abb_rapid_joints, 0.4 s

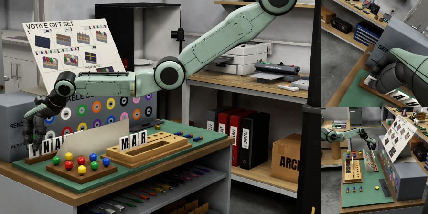R joints -28 47 42 -19 -56 49, 794 351 78, 3 17 -98, 98 -19 0, 3, tips 19 42 149, 31 64 150, 8 64 150, -13 48 79. Torso joints 727. Base. Camera -462 1568 627, 51 -83 -24, -85 -52 1
MoveAbsJ [-28.4,47.0,42.3,-19.0,-55.9,48.5], vmax, fine, tool0;
g_MoveTo 3.1;
Set_thumb [19.2,42.2,149.2];
Set_index [31.1,64.3,150.3];
Set_middle [8.4,64.5,150.3];
Set_ring [-13.2,48.2,79.5];
Set_torso [726.8];
Set_base [0.0,0.0,0.0];

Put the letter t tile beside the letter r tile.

MoveAbsJ [-28.4,46.8,43.9,-18.7,-57.3,48.0], vmax, fine, tool0;
g_MoveTo 0.1;
Set_thumb [21.3,59.8,143.6];
Set_index [29.1,57.3,147.3];
Set_middle [8.0,59.3,146.8];
Set_ring [-13.2,48.3,73.9];
Set_base [-0.1,0.0,0.0];
